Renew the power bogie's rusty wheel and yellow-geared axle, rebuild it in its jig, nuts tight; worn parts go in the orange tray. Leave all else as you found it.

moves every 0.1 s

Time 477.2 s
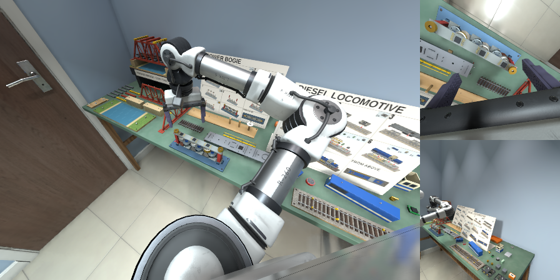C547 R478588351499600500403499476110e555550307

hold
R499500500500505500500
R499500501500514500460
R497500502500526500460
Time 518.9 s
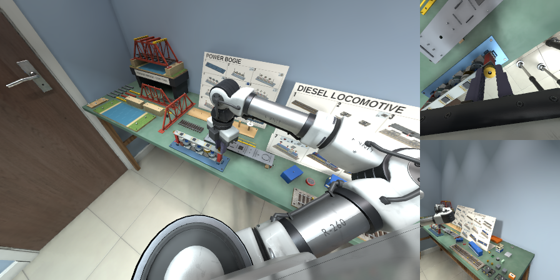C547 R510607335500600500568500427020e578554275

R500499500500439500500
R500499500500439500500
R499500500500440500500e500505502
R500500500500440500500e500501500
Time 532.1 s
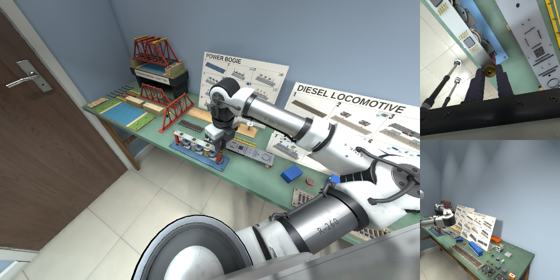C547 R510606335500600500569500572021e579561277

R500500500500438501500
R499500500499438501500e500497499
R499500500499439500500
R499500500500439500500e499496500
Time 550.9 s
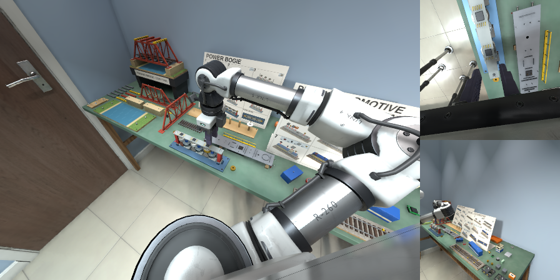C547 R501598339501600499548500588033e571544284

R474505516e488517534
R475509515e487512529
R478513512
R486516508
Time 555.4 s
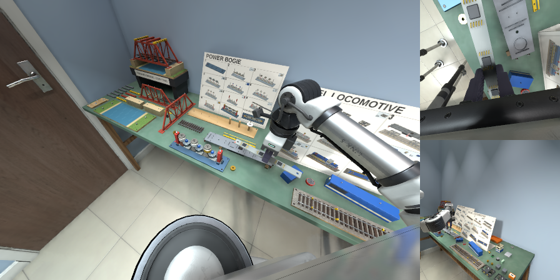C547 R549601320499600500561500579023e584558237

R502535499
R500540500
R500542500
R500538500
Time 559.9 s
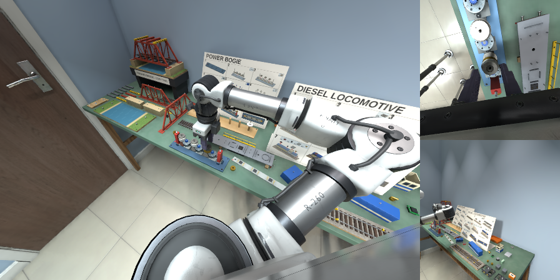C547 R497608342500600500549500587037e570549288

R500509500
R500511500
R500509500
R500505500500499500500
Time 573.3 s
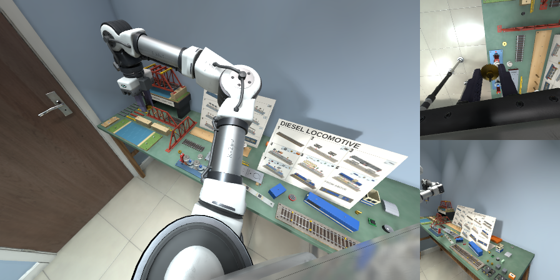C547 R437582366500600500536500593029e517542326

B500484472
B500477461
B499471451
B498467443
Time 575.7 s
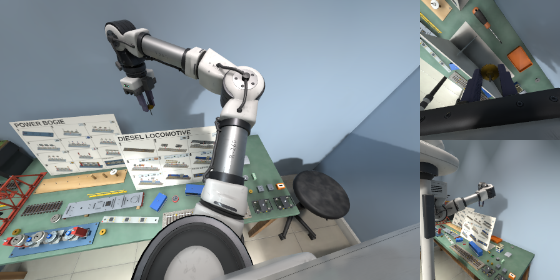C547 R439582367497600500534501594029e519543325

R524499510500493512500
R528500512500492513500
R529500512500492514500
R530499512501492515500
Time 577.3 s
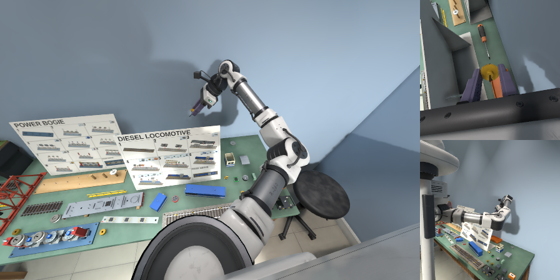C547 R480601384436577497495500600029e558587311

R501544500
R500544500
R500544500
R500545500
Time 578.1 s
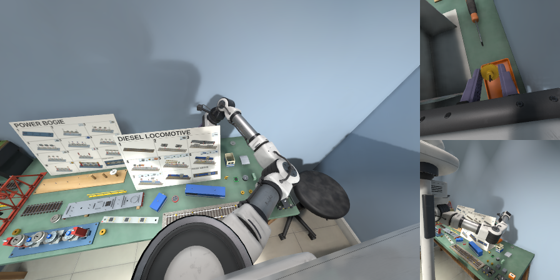C547 R480639384436577497495500600029e557607305

R500541500
R500532500
R500522500500500500500
R500511500
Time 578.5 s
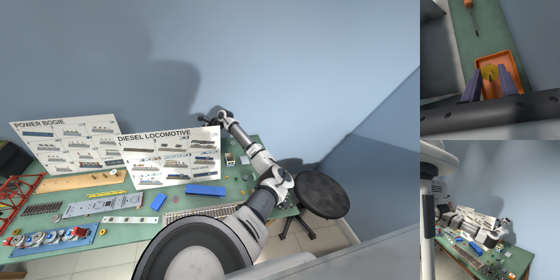C547 R480653384436577497495500600029e556613303

R500504500
hold
hold
R499506504500500500506
R498513508
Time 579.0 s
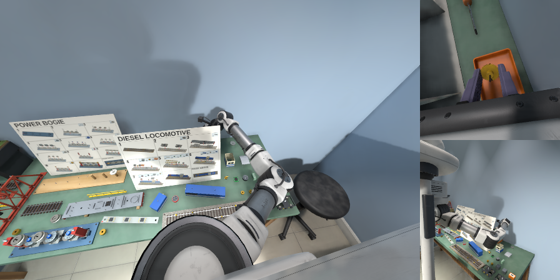C547 R480655384436577497495500600029e555614304

R498517507
R499518504500501500500
R502517501
R504515501
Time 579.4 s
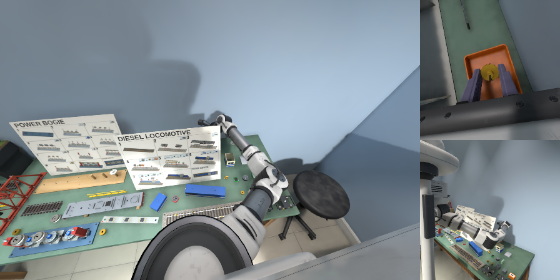C547 R479662386436576497496500600030e553617304

R506513501
R506512500
R505508500
hold
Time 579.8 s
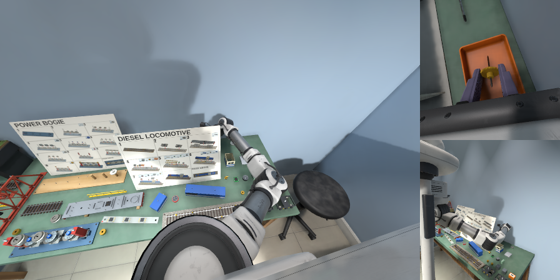C547 R481666387435576497496500600030e553618304

hold
hold
R500501501500500500500
hold
hold
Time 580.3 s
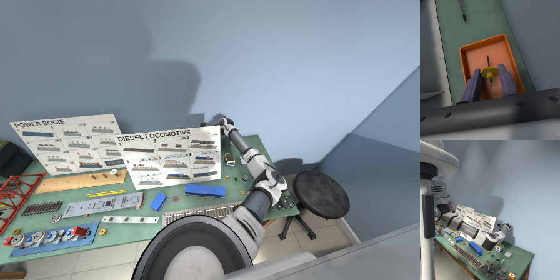C547 R482666387435576497496500600030e552618304

R500501500
R500500500
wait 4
R500500500500500500510
R500500500500500500509
hold
hold
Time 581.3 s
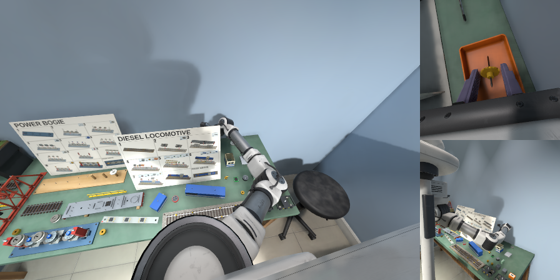C547 R482666387435576497496500600040e553618304

hold
hold
hold
hold
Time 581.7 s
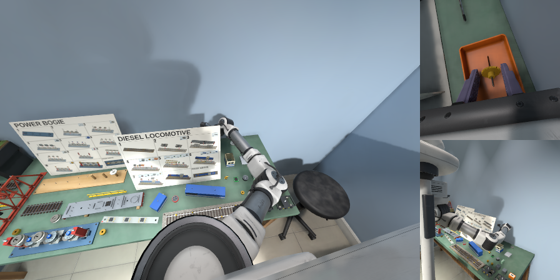C547 R482666387435576497496500600039e553618304

hold
hold
hold
R500496500
R500489499500500499500
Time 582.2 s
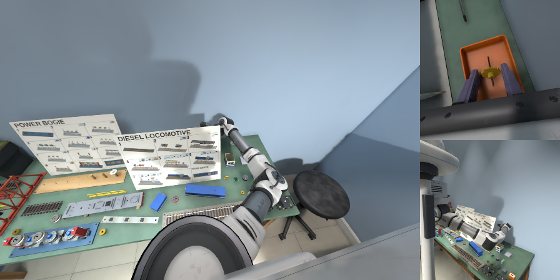C547 R482665387435576497496500600039e553618304

R500475499
R500463500
R500453500
R500447499
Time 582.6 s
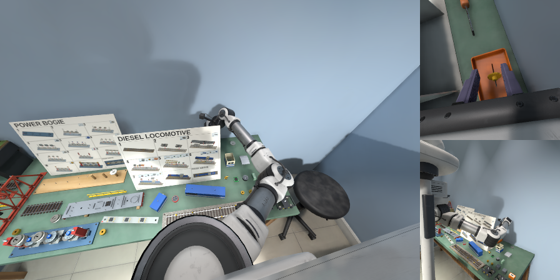C547 R482648387436577498496500600039e555612305

R500444500
R499444500
R499444500
R499444500
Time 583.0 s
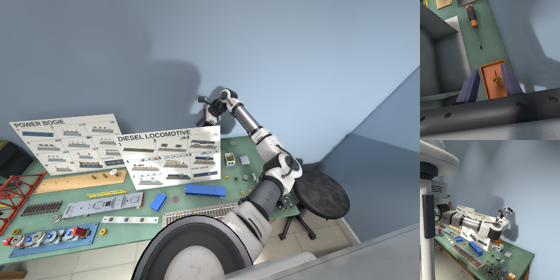C547 R482624387436577498496500600039e558600308

R500444500
R499444499
R495446498500499499500
R489450495500499498500
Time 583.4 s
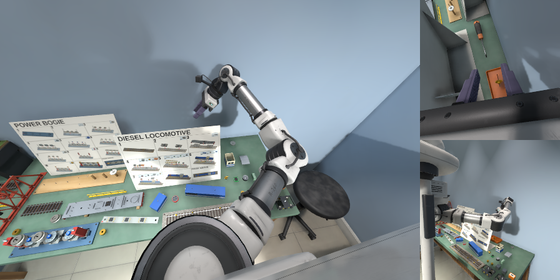C547 R480601386437577497495500600039e557587311

R479459491500499496500
R469470486500499494500
R462482483501499492500
R459491482501499492500
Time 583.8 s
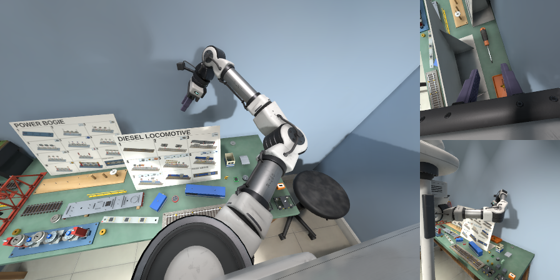C547 R467590380444583497494499600039e553576315

R458497481501499491500
R457500481501499491500
R456501481501499491500
R457501481501499491500
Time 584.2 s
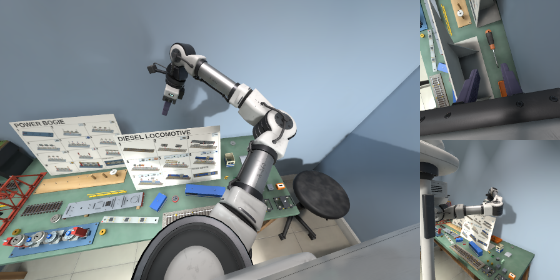C547 R449589372456590498492499600039e545568321

R457501480501499491500
R456501480501499492500
R456500481501499492500
R457501481501499491500
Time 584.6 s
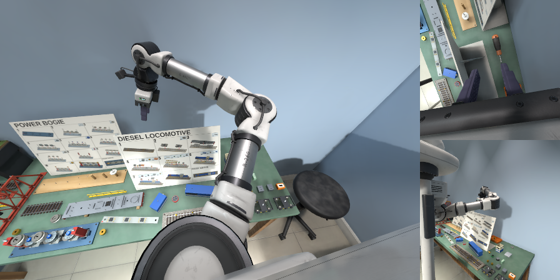C547 R430590363468595498491499600039e531560327

R457500480501499491500
R457500480501498491500
R456500481501498491500
R456501481501499491500
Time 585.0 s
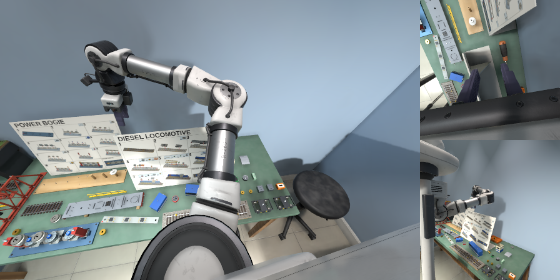C547 R414590356479598499488499599039e511552330

R457500481501499491500
R457500481501499492500
R456500480501499492500
R457501480501499491500
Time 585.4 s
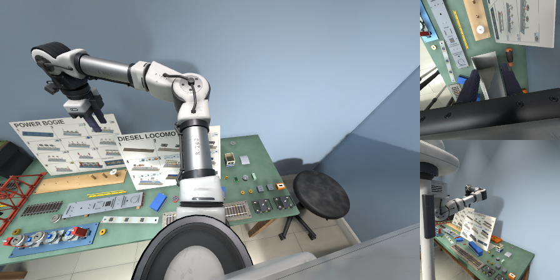C547 R393590346494600500487499599039e488548330

R459507482501498491500
R462516483501499492500
R470529487500499494500
R478539491500499496500
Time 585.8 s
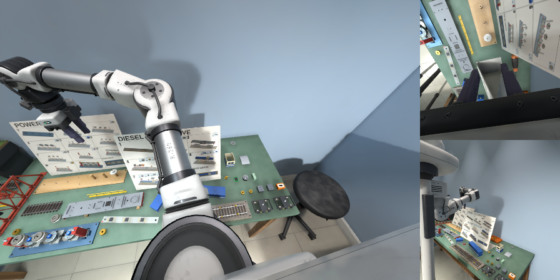C547 R379599340505600500485501599039e467550326

R487544495
R493545496
R497546499500500500500
R499545500
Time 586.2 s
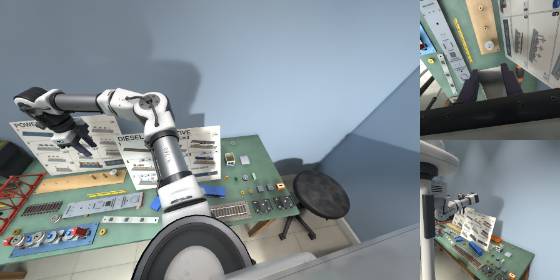C547 R376616338506600500485501599039e463559327

R500544500
R500541500
R500532500
R500522500
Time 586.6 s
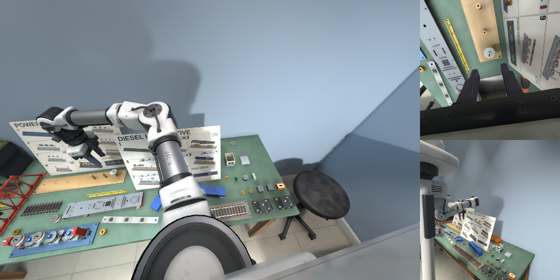C547 R376634338506600500484501599039e463567328

R500511500
hold
hold
hold
Re498494499
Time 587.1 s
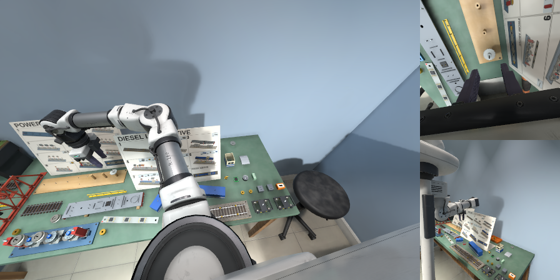C547 R376636338506600500484501599039e463568329

Re496481496
R500500500e493469492
Re491465489
Re490467487
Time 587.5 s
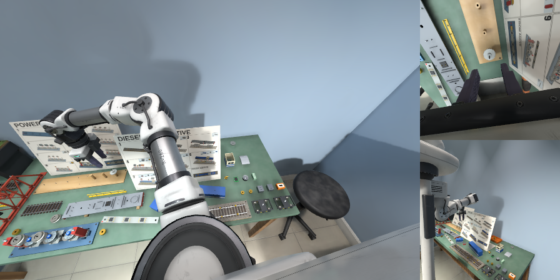C547 R376636338506600500484501599039e460557326

R500500500e490470486
Re488472484
Re487474483
Re486476482
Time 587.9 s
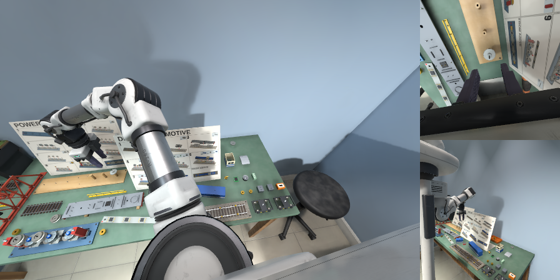C547 R376636338506600501484500599039e456545319

Re485478481
Re485481480
Re486485482
hold
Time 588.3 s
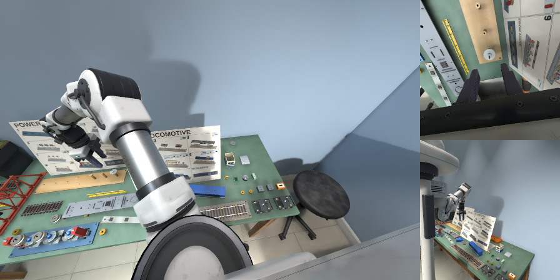C547 R376636338506600501484500599039e450537311

hold
hold
R501509500
R501518500500501499500e499514508
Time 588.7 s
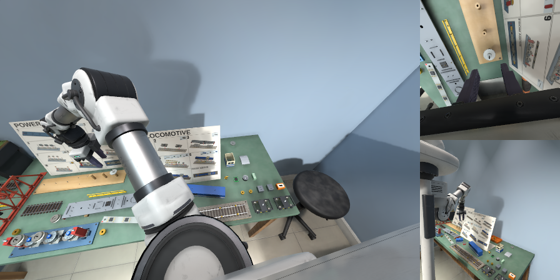C547 R376637338506600501484500599039e449537311

R501526500e502523514
R500529501e504527517
R500527500e504524514
R500520500e503519510
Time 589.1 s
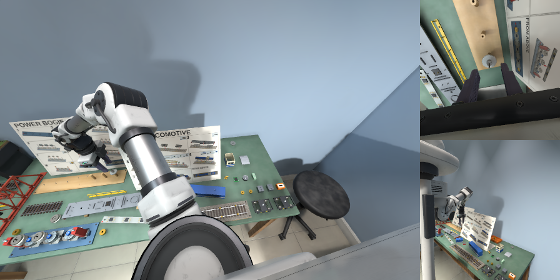C547 R376648338507600500485501599039e450547316

R500511500e502511506
Re501504502
hold
hold
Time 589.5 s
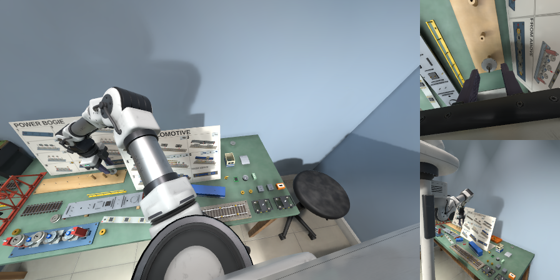C547 R376651338507600500485501599039e450550318

R501506499e503506504
R503513499e505511507
R503516499e505514508
R502514500e505512506
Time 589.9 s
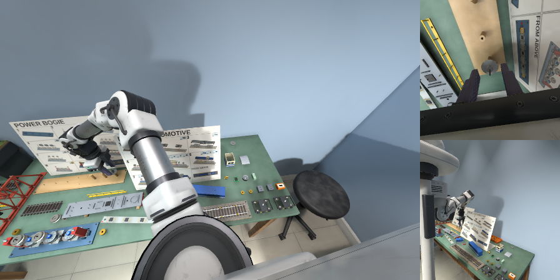C547 R377655338507600500485501599039e452554320

R501512500e502513505
R501510500e502511504
R500506500e500506502
Re501502501
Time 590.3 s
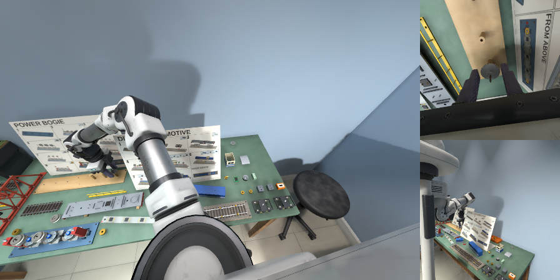C547 R378659338507600500485501599039e453558322

hold
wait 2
R500500500500500500461
hold
hold
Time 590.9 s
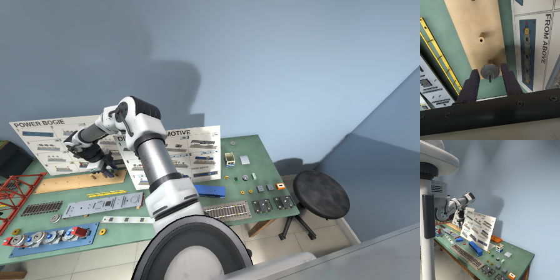C547 R378659338507600500485501599039e453558322

hold
hold
hold
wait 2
R500494500e504500502
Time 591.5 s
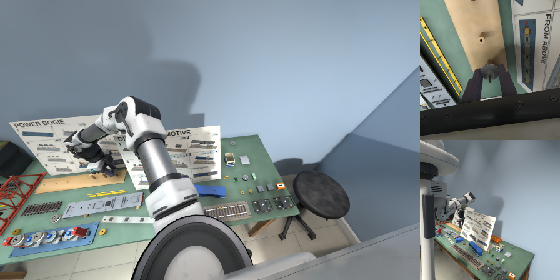C547 R378659338507600500485501599028e453558322

R500487500e507500504
R500482500e510502506
R500481500e511500505
R500481500e508497503
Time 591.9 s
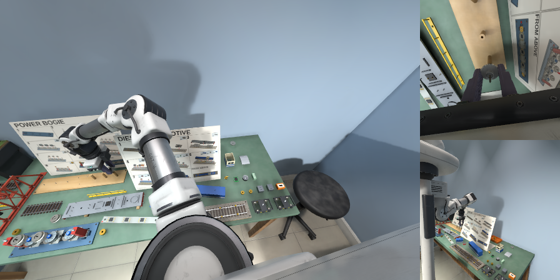C547 R378653338507600500485501599028e456559324

R500478499e504491500
R500469498e504482497
R499460495e505479496
R495456483e506483497
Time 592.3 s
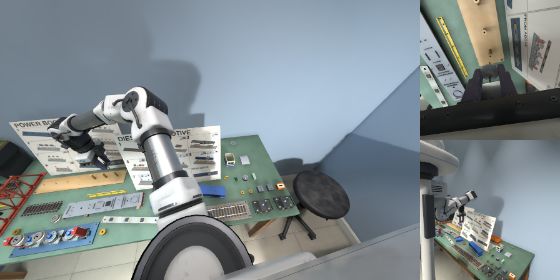C547 R378642338507600501485500599028e459552323

R492461470e502487496
R490471459500500499500e497495497
R488482451e492497495
R487492447e487503495
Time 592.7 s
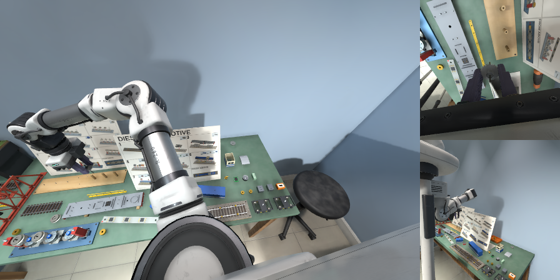C547 R374627324507600501485500599028e458549322

R486497446e483507494
R486500445500500499500
R486500445
R487500449
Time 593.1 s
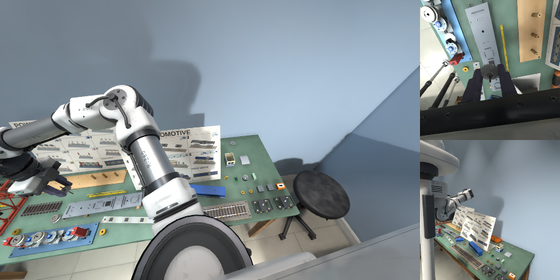C547 R368626298508600501485500599028e450550317

R488501454
R489503459
R490506462
R492514467
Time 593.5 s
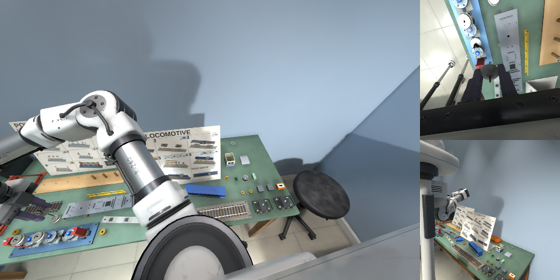C547 R363627280508600501485501599028e441550311

R493520473
R496522484
R498519494
R500511499
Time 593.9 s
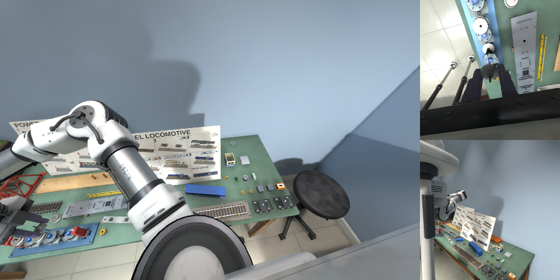C547 R361636272508600501485501599028e436555309

hold
hold
R500505499
R501510499500499501500
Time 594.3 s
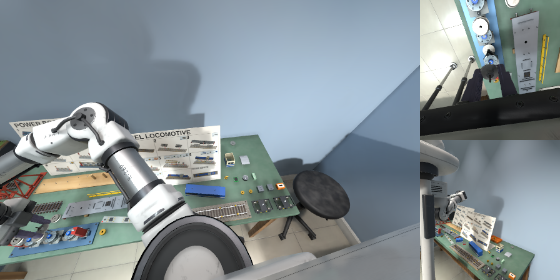C547 R361637272508600501485501599028e436555309

R501516499
R500519500
R500519500
R500515500
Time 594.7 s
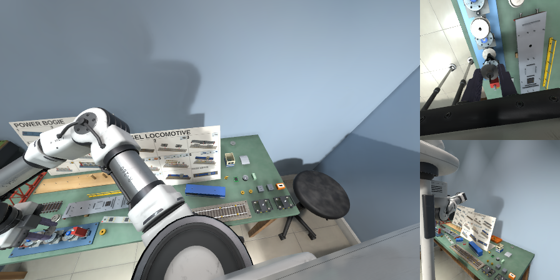C547 R361644272507600501484501599028e435559309

R500509499
R500503500
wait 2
R500500500
R500501500
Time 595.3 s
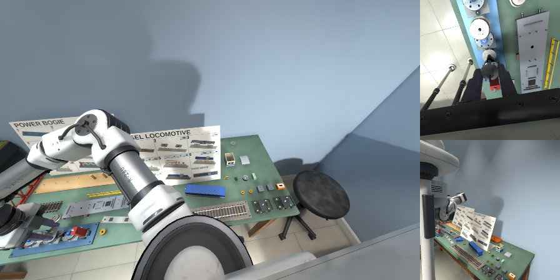C547 R362647272507600501484501599028e435560309

R500503500
R500504500
R500505500
R500506500
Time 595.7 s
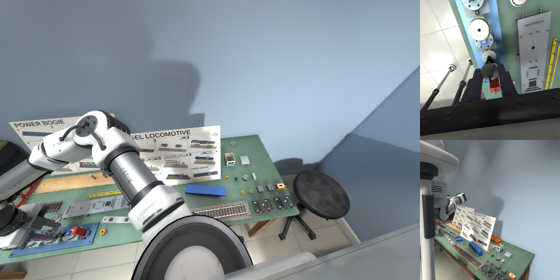C547 R362649272507600501484501599028e435561309

R500506500
R500506500
R500506500
R500506500
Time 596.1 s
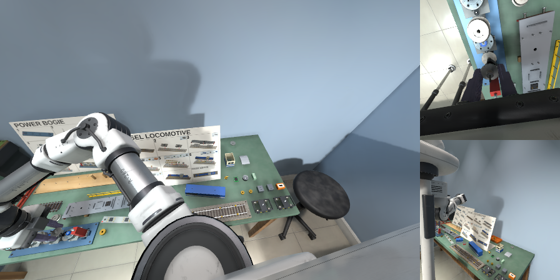C547 R362651272507600501484501599028e434562309

R500506500
R500506500
R500506500
R500506500
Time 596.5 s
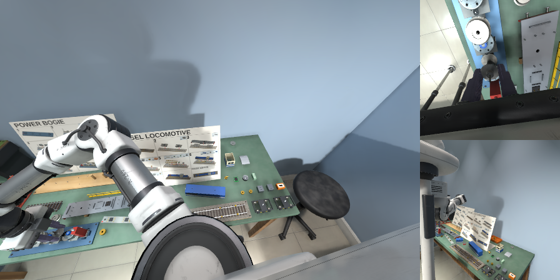C547 R362654272507600501484501599028e434564309

R500506500
R500506500
R500506500
R500506500
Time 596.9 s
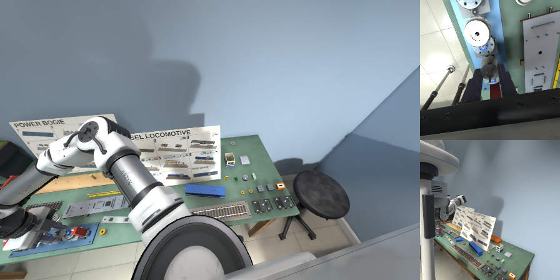C547 R362656272507600501484500599028e434565309

R500506500
R500505500
R500503500
hold
hold
